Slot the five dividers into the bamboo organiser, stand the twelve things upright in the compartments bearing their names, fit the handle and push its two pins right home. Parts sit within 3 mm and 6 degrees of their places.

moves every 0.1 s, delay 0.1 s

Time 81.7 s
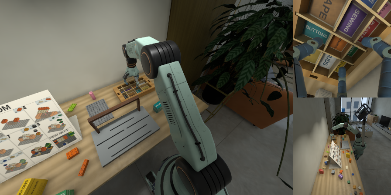C549 R476634399500600500445500583085t500450647i544525647m456525647e512545324 E466549

hold
E502500
E517500
E545500
E579500
E609500
E628500
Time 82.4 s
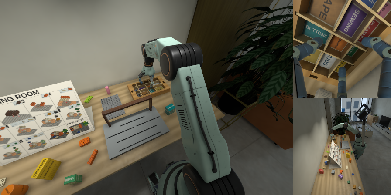C549 R514634400500600500464500593085t500450647i544525647m456525647e532545319 E478549

E634500
E625500
E601500
E566500
hold
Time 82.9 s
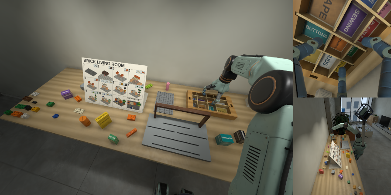C549 R616634357500600500528500596085t500450647i544525647m456525647e582545281 E516549

hold
hold
hold
hold
hold
R499488498
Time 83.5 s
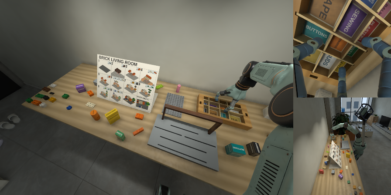C549 R626634348500600500535500594085t500450647i544525647m456525647e586545275 E520549

R496477493
R490473481
R484473469
R479475462
R477478458
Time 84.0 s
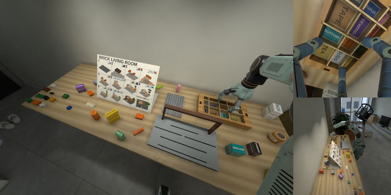C549 R621622338501600501535499594085t500450647i544525647m456525647e581535267 E520549

R476479457
R476479458
R476479457
R476479457
R476479457
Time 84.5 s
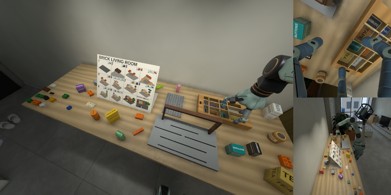C549 R608610314501600501535499594085t500450647i544525647m456525647e569518245 E520549

R477480458
R477482457
R476486456
R475495456
R477503459
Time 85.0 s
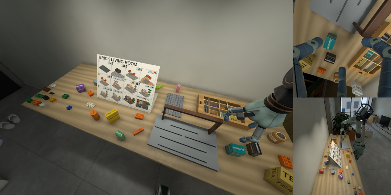C549 R595601290501600501535498594085t500450647i544525647m456525647e555510221 E520549

R482507468
R488507479
R494505490
R498502497
hold
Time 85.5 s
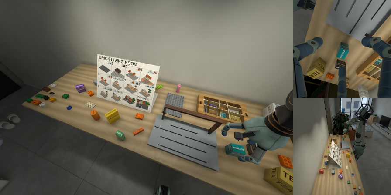C549 R588604278500600501535499594085t500450647i544525647m456525647e547509207 E520549

hold
B500501500
B500503500
B500506500
B500509500
B500513500
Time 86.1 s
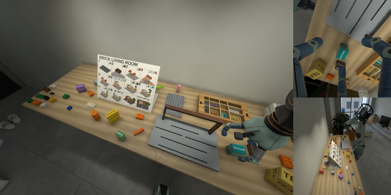C549 R587604278500600500535500594085t500450647i544525647m456525647e547509207 E520549

B500516500
B500518500
B500521499
B500524499
B500525500
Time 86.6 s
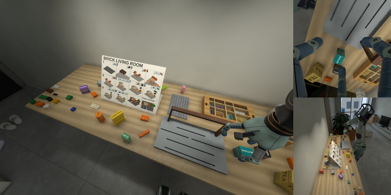C549 R587604278500600500535500594085t500450647i544525647m456525647e547509207 E520549

B500528500
B500530500
B500532500
B500534500
B500536500
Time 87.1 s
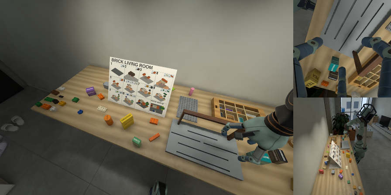C549 R587604278500600500535500594085t500450647i544525647m456525647e547509207 E520549

B500536500
B500537500
B501539499
B501539499
B500538500
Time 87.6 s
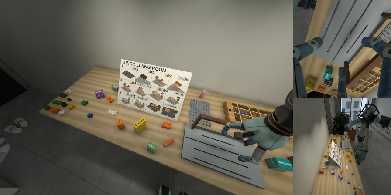C549 R587604278500600500535500594085t500450647i544525647m456525647e547509208 E520549

B500539500
B500539500
B500538500
B500537500
B500535499
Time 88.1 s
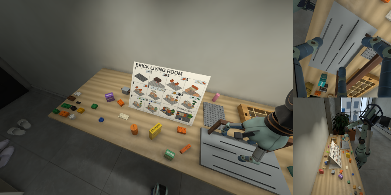C549 R588604278500600500535500594085t500450647i544525647m456525647e547509207 E520549

B500533499
B500533500
B500532500
B500529500
B500527500
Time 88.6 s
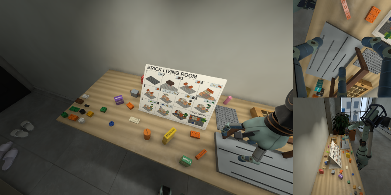C549 R588604278500600500535500594085t500450647i544525647m456525647e547509207 E520549

B500525500
B500523500
B500520500
B500516500
B500513500
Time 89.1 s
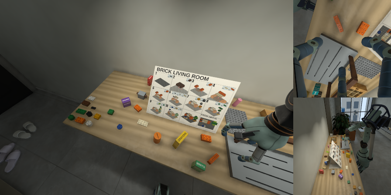C549 R588604278500600500535500594085t500450647i544525647m456525647e547509207 E520549

B500511500
B500508500
B500504500
hold
hold
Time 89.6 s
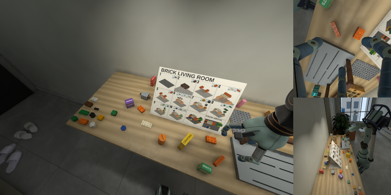C549 R588604278500600500535500594085t500450647i544525647m456525647e548509207 E520549

hold
hold
R490499506500498500500t500502500i498499500m502499500
R479497514500496500500t500503500i496498500m504498500
R469495521500494500500t500508499i490494499m511494499
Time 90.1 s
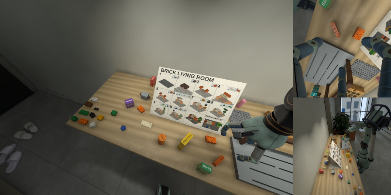C549 R586604279500600500534500594084t500450647i544525647m457525647e547509207 E520549

R462494526500493500500t500503500i496498500m504498500
R458494527500492501500t500498500i502501500m498501500
R456494529500491501500
R456496529500492501500
R457498528500492501500
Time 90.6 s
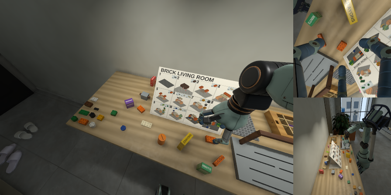C549 R565601293501600500521500598077t500453647i540523647m460523646e553509211 E520549

R456499529501491501500
R456500530501491501500
R456501529500492501500
R457503529500492501500
R457505529501491501500
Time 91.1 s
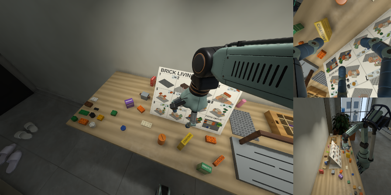C549 R541600308501600500505500600080t500452647i541524647m459524646e554511227 E520549

R457506529501491502500
R456508529500492502500
R456510529500492501500
R457511529501491501500
R458512528501491501500
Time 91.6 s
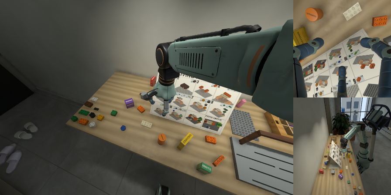C549 R517604324501600499490501599080t500452647i541524647m459524646e546517246 E520549

R458514528501491501500
R458515529501492501500
R458517529500492500500
R460518527500492500500
R460519527501492501500
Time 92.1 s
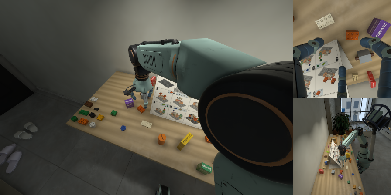C549 R494612339501600499474501596080t500452646i541524647m459524646e532529264 E520549

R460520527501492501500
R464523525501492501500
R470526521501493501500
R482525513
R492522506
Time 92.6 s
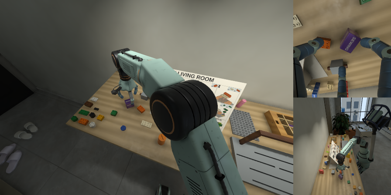C549 R474623352500600499460501592080t500452647i541524647m459524646e518549279 E520549

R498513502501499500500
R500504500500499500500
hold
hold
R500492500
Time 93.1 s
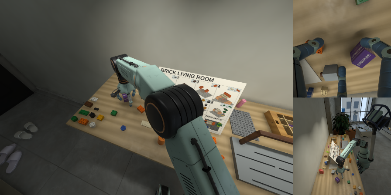C549 R471629354500600500458500591080t500452646i541524647m459524646e516553281 E520549

R500483500
R500474500
R500471500
R500476500
R500483500
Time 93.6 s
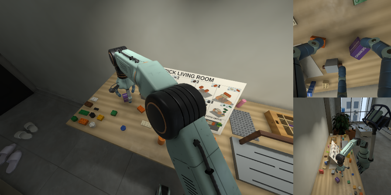C549 R471619354500600500458500591080t500452646i541524647m459524646e516551280 E520549

R500491501
hold
R500500500
hold
hold
B500505501
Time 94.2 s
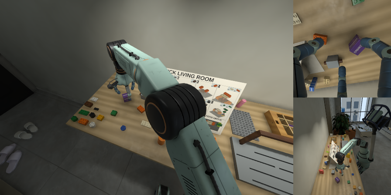C549 R471614354500600500458500591080t500452646i541524647m459524646e516551279 E520549

B499513502
B499521503
B499525504
B499525504
B499522504
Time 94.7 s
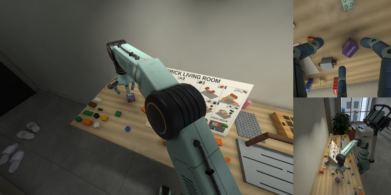C549 R471614354500600500458500591080t500452646i541524647m459524646e516551279 E520549

B499514502
hold
hold
hold
hold
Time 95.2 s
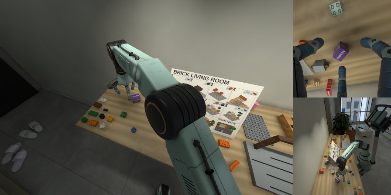C549 R471614354500600500458500591080t500452646i541524647m459524646e516551280 E520549

hold
hold
hold
R508507506500501500500
R515515513500503500500
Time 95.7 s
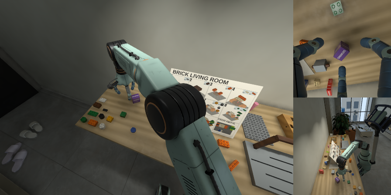C549 R471614354500600500458500591080t500452646i541524647m459524646e516551280 E520549

R522523519500504500500
R525527521501504500500
R518525515
R509521507500501500500
R503512502500501500500
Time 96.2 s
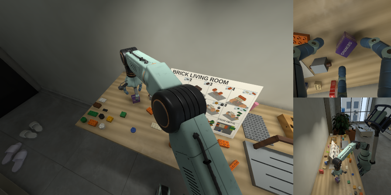C549 R481626363500600500464500593080t500452646i541524647m459524646e520556285 E520549

R501504501
hold
hold
R499507503
R498515505
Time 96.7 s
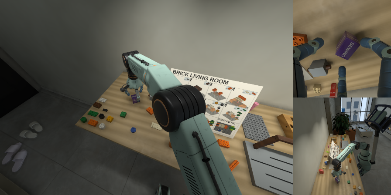C549 R483629363500600500464500593080t500452646i541524647m459524646e520557286 E520549

R498518504
R499515501
R500509500
hold
hold
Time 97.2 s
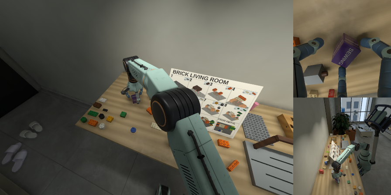C549 R482637365500600500464500593080t500452646i541524647m459524646e520561287 E520549

Rt500505500i496497500m504497500
hold
Rt500505500i496498500m504497500
Rt500505500i495498500m504498500
Rt500505500i495498500m504498500
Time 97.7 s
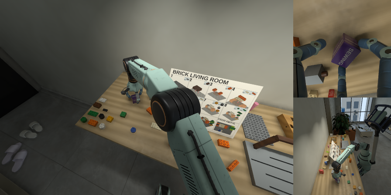C549 R482637365500600500464500593070t500457647i538522647m463521646e520561287 E520549

Rt500505500i495497500m504498500
Rt500505500i495497500m504498500
Rt500505500i499499500m501500500
Rt500505500m500501500
Rt500505500
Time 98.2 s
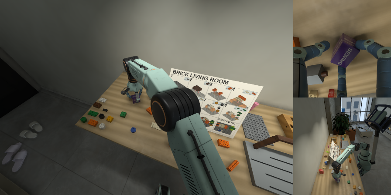C549 R482637365500600500464500593059t500465647i534519647m466519647e520561287 E520549

Rt500505500
Rt500505500
Rt500505500
Rt500505500
Rt500505500
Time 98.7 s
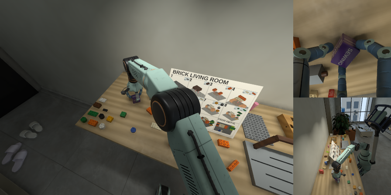C549 R482637365500600500464500593055t500473647i534519647m465520647e520561287 E520549

Rt500505500
Rt500505500
Rt500505500
Rt500505500
Rt500505500
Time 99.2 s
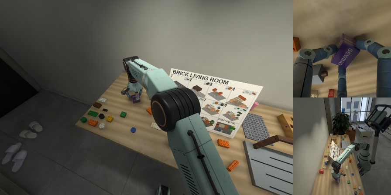C549 R482637365500600500464500593050t500481647i534519647m465520647e520561287 E520549

Rt500502499i494497499m505497499
Rt500503498i490495497m509494498
Rt500505497i486493496m513492497
Rt500506497m513494497
Ri488495497m513496497
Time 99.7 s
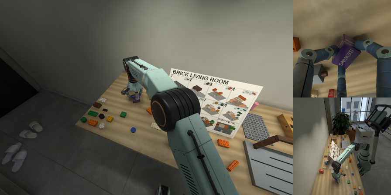C549 R482637365500600500464500593045t500483646i532517646m466518646e520561287 E520549

hold
hold
R500489500
R500477499
R501466497
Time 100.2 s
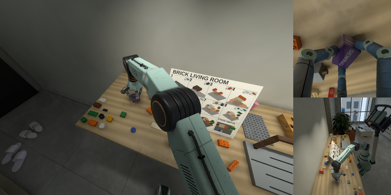C549 R482633365500600500464500593045t500484645i532517646m467518646e520560287 E520549

R503459494
R505456490
R507456486
R509456481t500505498i487496497m513496497
R511459478
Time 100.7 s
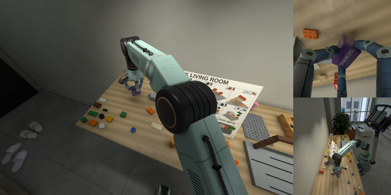C549 R484611360500600501464499593045t500484645i532517646m467519646e522550282 E520549

R512463476
R511467476
R509474480
R507483486
R503492494
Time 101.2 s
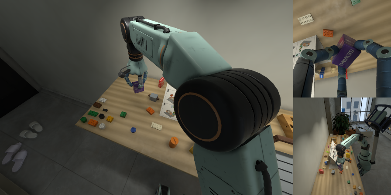C549 R490593348500600501464499593045t500484645i532517646m467519646e528535270 E520549

hold
R500500500
hold
hold
Rt500504498i486497496 B500498500
B500495500
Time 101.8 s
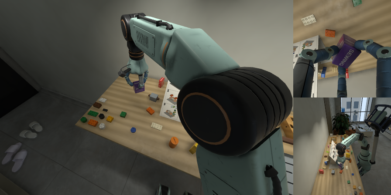C549 R491592347500600500464500593045t500484645i532517646m467519646e529533269 E520549

B500492500
Ri487497497m513497497 B500489500
Rt500503499 B500486500
B500484500
B500480500
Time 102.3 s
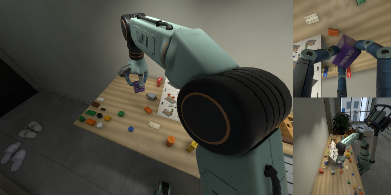C549 R491592347500600500464500593045t500484645i532518646m467519646e529533269 E520549

B500477500
B500475500
B499473501
B499471501
B500469500
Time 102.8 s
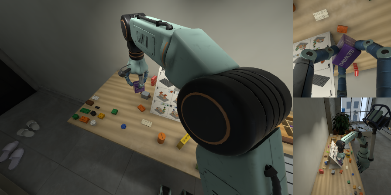C549 R491592347500600500464500593045t500484646i532518646m467519646e529533268 E520549

B500467500
B500465500
Rt500503499 B500464500
B500463500
B499462501
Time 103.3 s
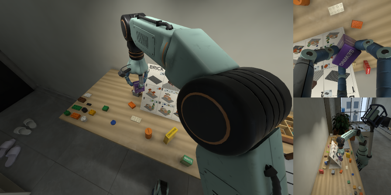C549 R491592347500600500464500593045t500484646i532518646m467519646e529533269 E520549

B499462501
Rm514498497 B500461500
Rt500502499 B500461500
B500462500
B500462500
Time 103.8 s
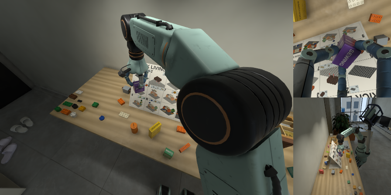C549 R491592347500600500464500593045t500484646i532518646m467519646e529533269 E520549

B499463500
B499464501
B500464501
B500466500
Ri486498497 B500468500
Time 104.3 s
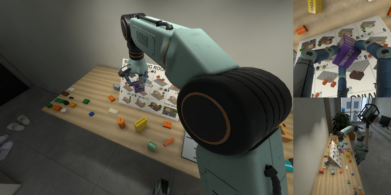C549 R491592347500600500464500593045t500484646i532518646m467519646e529533269 E520549

Rm513497496 B500470500
B500472500
B499474500
B499477500
B500480500
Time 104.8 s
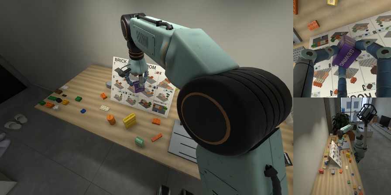C549 R491592347500600500464500593045t500484646i532518647m467519646e529533269 E520549

B500482501
B500485501
B500488500
B500491500
B500494500
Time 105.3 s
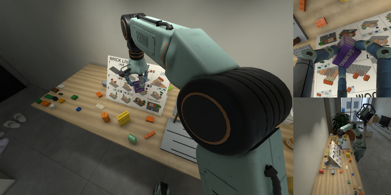C549 R491592347500600500464500593045t500484646i532518647m467519646e529533269 E520549

hold
hold
hold
E495500
E476500
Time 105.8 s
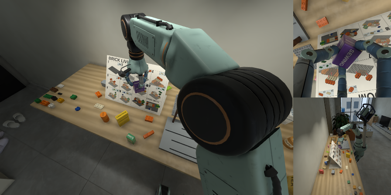C549 R491592347500600500464500593045t500484646i532518647m467519646e529533269 E520549

Rt500501499 E446500
E412500
E384500
E367500
E364500
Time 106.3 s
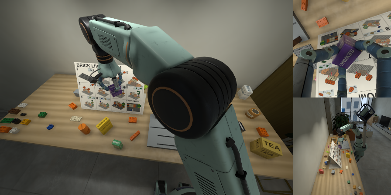C549 R453592337500600500437500578045t500483645i532518647m467519646e515533275 E502549

E377500
Ri486497496 E401500
E436500
hold
hold
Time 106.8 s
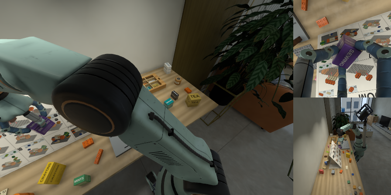C549 R398592289500600500404500526045t500483645i532518646m467519646e484533274 E466549

hold
Rt500501500
hold
hold
R510499508500502500500
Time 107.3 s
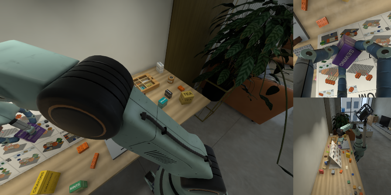C549 R395592284500600500402500522045t500483646i532518646m467519646e482533273 E464549

R522499517500504500500
R533498525500506500500
R539498530500507500500
R542498533500508500500
R543499535500508500500
